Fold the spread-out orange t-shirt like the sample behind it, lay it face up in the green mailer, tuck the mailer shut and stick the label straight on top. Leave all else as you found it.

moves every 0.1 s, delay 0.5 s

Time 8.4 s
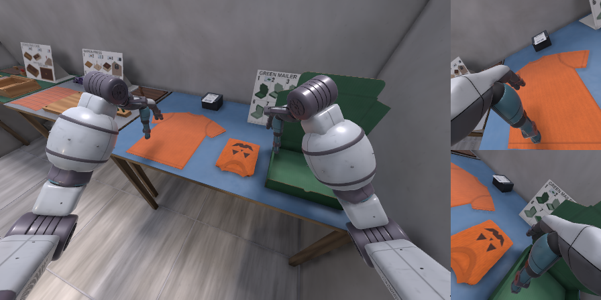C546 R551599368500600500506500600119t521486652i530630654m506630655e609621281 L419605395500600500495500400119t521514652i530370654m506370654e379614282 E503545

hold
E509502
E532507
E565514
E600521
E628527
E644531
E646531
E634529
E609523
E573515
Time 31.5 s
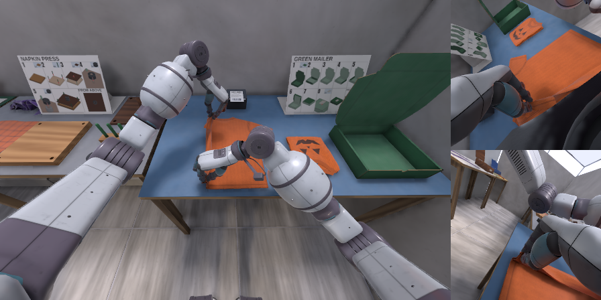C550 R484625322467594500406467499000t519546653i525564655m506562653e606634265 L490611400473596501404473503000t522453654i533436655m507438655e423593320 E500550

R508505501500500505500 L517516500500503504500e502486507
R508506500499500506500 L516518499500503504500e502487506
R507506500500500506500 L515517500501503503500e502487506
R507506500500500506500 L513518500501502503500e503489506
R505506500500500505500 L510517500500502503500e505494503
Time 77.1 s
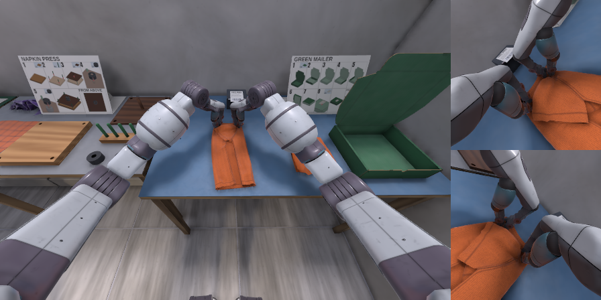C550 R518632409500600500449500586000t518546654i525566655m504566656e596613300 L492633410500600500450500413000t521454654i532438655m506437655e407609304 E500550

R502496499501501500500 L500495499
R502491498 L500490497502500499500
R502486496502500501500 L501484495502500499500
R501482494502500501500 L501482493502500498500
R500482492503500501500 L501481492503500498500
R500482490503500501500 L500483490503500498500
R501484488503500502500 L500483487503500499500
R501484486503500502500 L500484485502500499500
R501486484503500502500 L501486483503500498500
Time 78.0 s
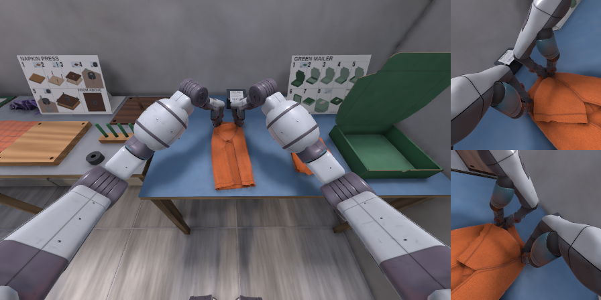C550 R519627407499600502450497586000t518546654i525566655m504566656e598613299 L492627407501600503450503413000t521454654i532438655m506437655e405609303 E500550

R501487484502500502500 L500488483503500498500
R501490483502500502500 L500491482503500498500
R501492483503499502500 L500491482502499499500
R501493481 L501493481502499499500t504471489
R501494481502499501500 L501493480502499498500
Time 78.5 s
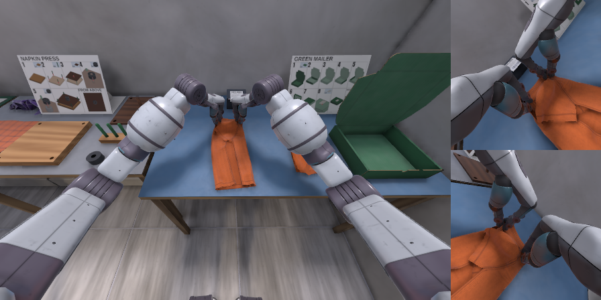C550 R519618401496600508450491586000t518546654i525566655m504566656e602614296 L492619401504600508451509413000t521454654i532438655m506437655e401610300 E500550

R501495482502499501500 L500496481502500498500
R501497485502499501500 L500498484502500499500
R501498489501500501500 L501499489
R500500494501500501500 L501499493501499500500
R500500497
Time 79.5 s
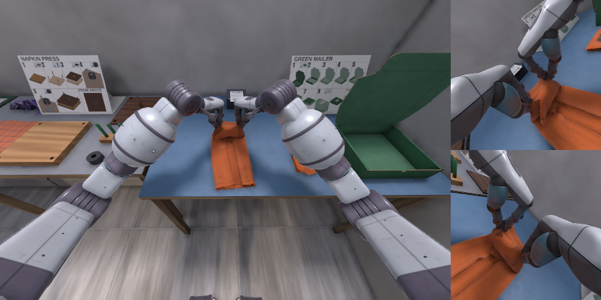C550 R519613387492598515449482584000t518546654i525565655m504566656e609618287 L493613387508598516453518414000t521454654i532438655m506437655e395614291 E500550

R500500496 L500500496
R501499492 L500500492501500499500
R501499489501500501500 L501500488
R502499484502499501500 L501500483501500499500e492503491
R502500481502499501500 L501498479502499499500
R502499478502499501500 L501499477502499499500
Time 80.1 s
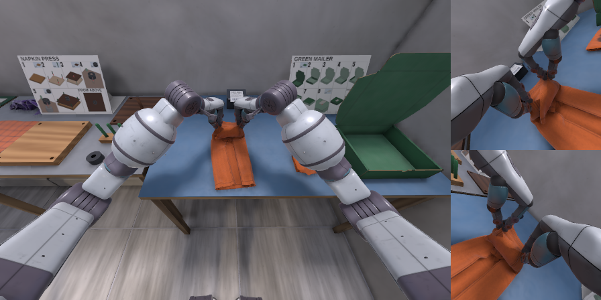C550 R519613387492598515449483584000t518546654i525565655m504566656e609618286 L493613386508598516453518414000t521454654i532438655m506437655e395614291 E500550

R501500476502499502500 L502500475502499499500
R502499476502499502500 L501500475502500499500
R503500476502499502500 L501501475502499499500
R502501476502499501500 L501501475502499499500
R502503476502499501500 L502502475502499499500
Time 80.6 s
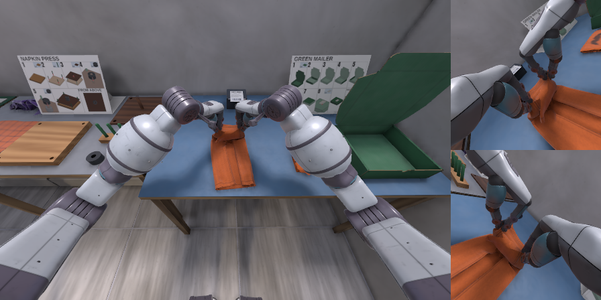C550 R520613379490598518449480583000t518546654i525565655m504566656e613620280 L493613378510598519454521414000t521454654i532438655m506437655e391617286 E500550

R502504476502499502500 L502503475502499499500
R502504476502499502500 L502505475503499499500
R503506476502498501500 L502506475502499499500
R502507477502498501500 L502507475502499499500
R502507477502499502500 L502507476502498499500e494507482
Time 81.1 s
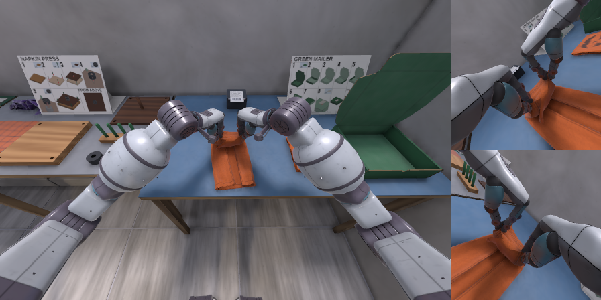C550 R521613366487597522448474581000t518546654i525566655m504566656e619623271 L494613364511597523456526414000t521454654i532438655m506437655e388621278 E500550

R502508478502499502500 L502508476502498499500e495507481
R503509478 L502508478502499499500
R502510479501499501500 L502511478
R502511480501499501500 L502511479501499499500
R502511482 L502511481501499499500
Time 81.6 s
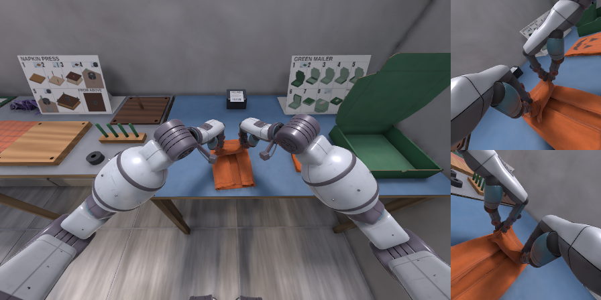C550 R522616354483595526447469579000t518546654i525566655m504566656e624626259 L495617352513595528459531414000t521454654i532438655m506437655e386625269 E500550

R502510484501499500500 L502510484
R502508488 L501509488501500500500
R501507492 L501506492
R501504496 L501504495
R500502498
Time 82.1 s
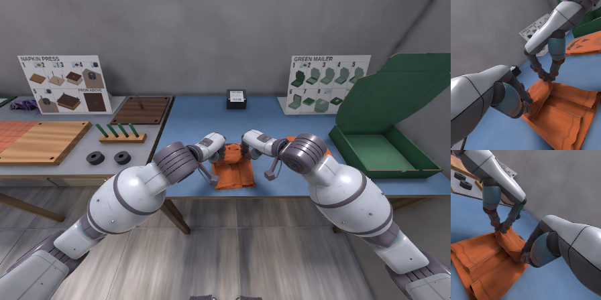C550 R523621345481594527446467578000t519546654i525566655m504566656e629627247 L496621343514594530460533414000t521453654i532438655m506437655e384629259 E500550

R500500499500500501500 L500501499
R500500500
R500500500
hold
hold
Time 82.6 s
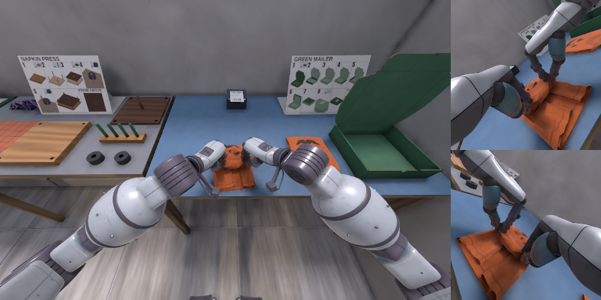C550 R523623341481594528446467577000t519546654i525566655m504566656e630627242 L497624339514594531460534415000t521453654i532438655m506437655e383631255 E500550

R500500498 L500500499
R500500496 L500501496501499500500
R501501493501500500500 L501501493
R501502491 L501502490501500499500
R502504490501500501500 L501503490
R502504491501500501500 L501504490501500500500
R502504491 L502504491501500500500
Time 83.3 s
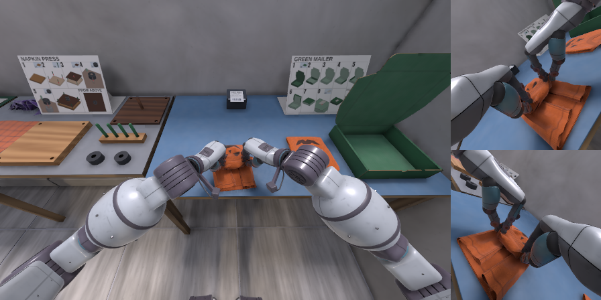C550 R523623341481594528446466577000t519546654i525566655m504566656e631627241 L497624338514594531460534415000t521453654i532438655m506437655e383631254 E500550

R502504491501500501500 L502504490501500499500
R501504492 L501504492501500499500
R501504494501500500500 L500503494
hold
R500501500500500500500
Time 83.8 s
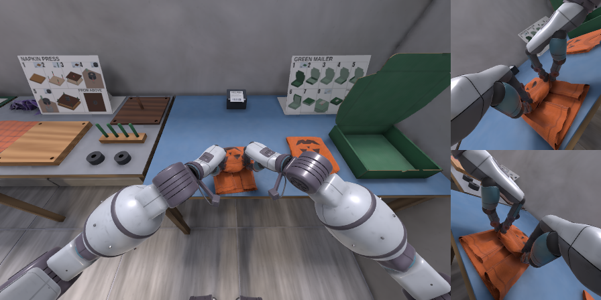C550 R524625336480593530446464576000t519546654i525566655m504566656e632627235 L497625334515593533461536415000t521453654i532438655m506437655e383633249 E500550

hold
hold
hold
Rt505528489i504482492m502490494 Lt503476490i497515493m500507495
Rt504510495i504498498m502503497 L501500500t502493496i498496500m500494499
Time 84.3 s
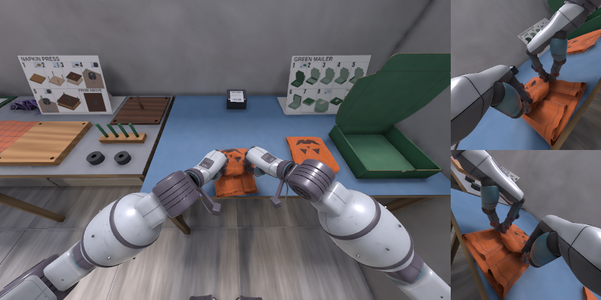C550 R524626334479593531447463576000t519546654i525566655m504566656e633627231 L497627331516593534461537416000t521453654i532438655m506437655e383633246 E500550

Rt502488499i503517500m501518499 Lt501513500i498480501m500481500
Rt500480499i500523499m501525501 Lt501521501i499477501m500475502
Rt500477500i500523499m501521500 Lt501523501i498479500m500478500
Rt500487500i500512499m500509499 Lt500512500i499487499m500489500
Rt500496500i500503500m500501499 Li499495499m500497499
Lm500501500
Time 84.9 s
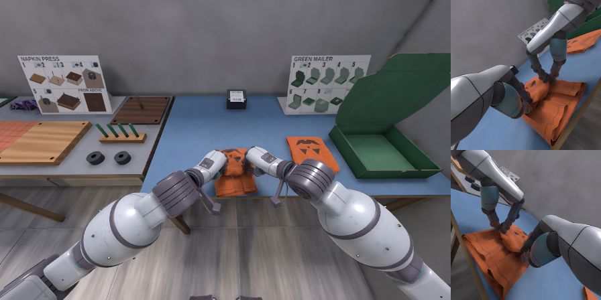C550 R524626334479593530447463576004t521546653i530569655m506571654e633627231 L498627331516593534461537416001t521453652i531432655m506430654e383633246 E500550

Rt500501500 Lt500499500
Lt500499500
R500500501 L500500501
R500499502 L500499502
R499499502 L501499502e499498505
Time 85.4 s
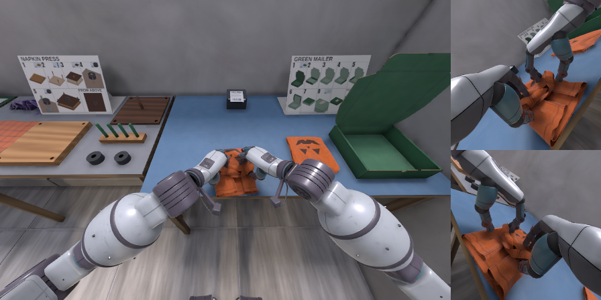C550 R524626334479593530447463576043t521526653i530590654m506590654e633627231 L498627331516593534461537416042t522474653i529411655m506411655e383633246 E500550

R499498502t500502500i500499500m500499500 L501499502
R499498502t501506500i500497500m500498500 L501499502
R499498502 L500498503
R499499502t500498500i500501500m500501500 L501498503
R499498502 L501498503
R499498502m500501500 L501498502
R499498502 L500498502
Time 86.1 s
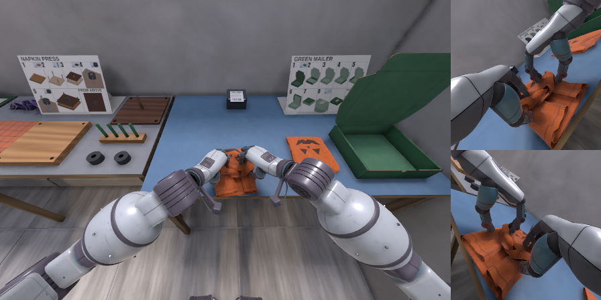C550 R524625335479593530447463576041t521527653i530589654m506589654e633627232 L498626332515593534461537416042t522473653i529411655m506411655e383633248 E500550

L501499502
R500499501
R500500501
L500500500
hold
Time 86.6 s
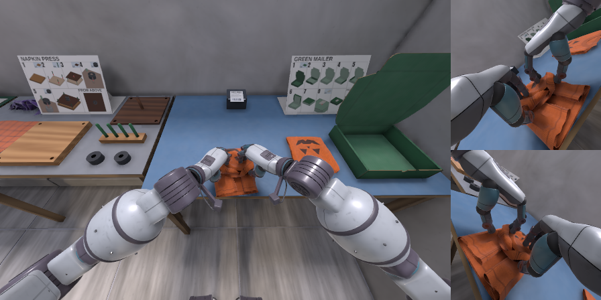C550 R523625336479593531447463576042t521527653i530589654m506589654e632628234 L498625333515593534461537416042t522473653i529411655m506411655e383633249 E500550

hold
R500501500499500499500t500503500i500497500m500496500 L500501500499500501500t500497500i500504500m500504500
R500502500498500498500t500505500i500496500m500495500 L500502500498500501500t500496500i500506500m500505500
R500503501496500497500i500496500m500495500 L500503501496501502500t500496500m500505500
R500504501495500497500t500504500i500496500m500495500 L499504501495501503500t500496500i500506500m500505500
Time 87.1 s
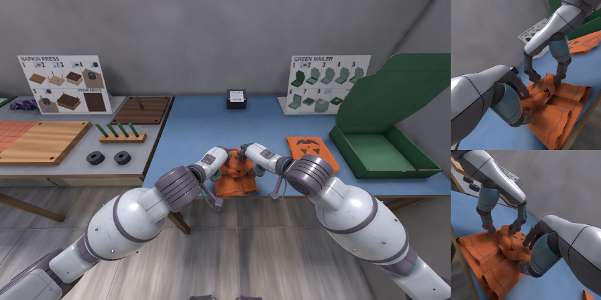C550 R523624336479593530447463576043t521526653i530589654m506589654e632628234 L499625334516593534461537416042t522473653i529411655m506411655e384633250 E500550

R501504501495500497500t500503500i500496500m500495500 L499504501494501503500t500497500i500506500m500505500
R501505501495500497500t500503500i500496500m500495500 L500504500494501502500t500497500i500506500m500505500
R500503501496500497500t500503500i500496500m500495500 L500504500495501502500t499496500i500506500m500505500
R500503501496500497500t500503500i500496500m500495500 L499503501496500502500t499496500i500506500m500505500
Rt500503500i500496500m500495500 L499502501t500496500i500506500m500505500
Rt500504500i500496500m500495500 Lt500496500i500506500m500505500
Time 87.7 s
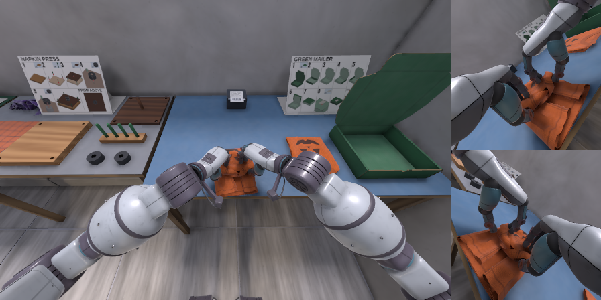C550 R523626336483595525445469578031t521532653i530584654m506583655e631627239 L498626334513595529459531414030t522468653i529418655m506418655e385632254 E500550

Ri500496500m500495500 Lt500496500i500507500m500505500
R500500499t500504500i500496500m500495500 Lt500496500i500507499m500505500
Rt499504500i500495500m500494500 Lt500495500i500507499m500505500
Rt499504500i500495500m500494500 Lt500495500i500507499m500505500
Rt500504500i500495500m500494499 Lt500495500m500506500
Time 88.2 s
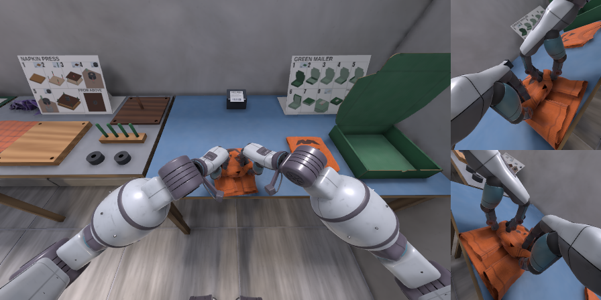C550 R524627336487597520444476579020t522536653i530578654m506575655e631627243 L498628334510597522458524413016t521463653i529427655m506425655e386632256 E500550

Rt500504500i500495500m500494499 Lt500495500i500505499m500506500
Rt500505500i500495500m500494499 Lt500493499m500506499
Rt500505500i500494500 Lt500497499i500503499m500502499
Rt500506500i500494500 Lt501487496i500509497m500505498
Rt500507500i500493499 Lt502477492i499516494m501508496
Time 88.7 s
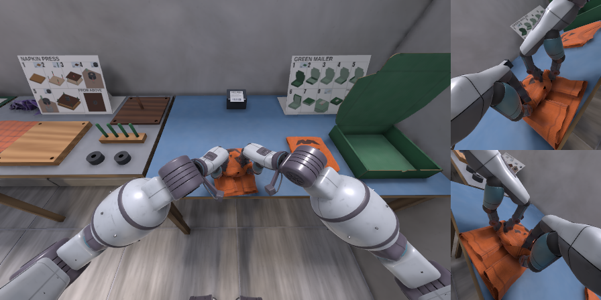C550 R524627336487597520444476579008t521541653i530571655m506567655e631627243 L498628334510597522458524413003t522458653i529435655m506433655e386632256 E500550

Rt500507498i500494498m500497499 Lt503469489i499521491m501510495
Rt501518494i499487495m501493497
Rt502529489i499480492m501489495 Lt503469488
Rt503532488i498478491m501489494 Li501522491m501509495
hold
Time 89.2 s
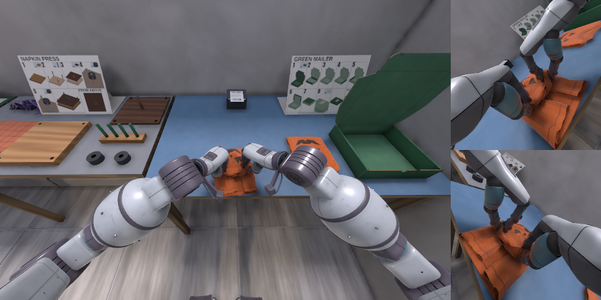C550 R524627336487597520444476579000t522544655i530566656m506563655e631627243 L498628334510597522458524413000t522456654i530437655m505438655e386632256 E500550

Ri492484493
Ri494483492 Li498520491
Ri496481492
hold
Rt507530488
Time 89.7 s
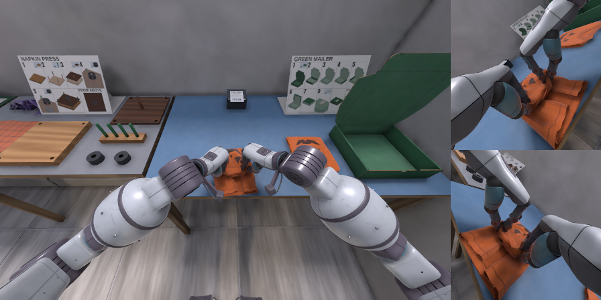C550 R524627336487597520444476579000t521546654i536561654m505562655e631627243 L498628334510597522458524413000t521456654i529437655m506439654e386632256 E500550

hold
hold
R500498501 L500498501
R500495502 L500495501
R500491502499500499500 L500491502499500501500
